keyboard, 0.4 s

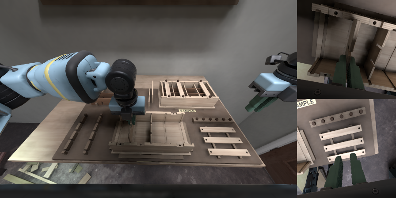R 362 262 219, 0 100 0, 100 0 -2, 16. L -68 347 221, 0 100 0, 100 0 -2, 5. Base. Head 0 45. Camera 1369, 0 71 71, 100 0 0

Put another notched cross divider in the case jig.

L> f41 x5
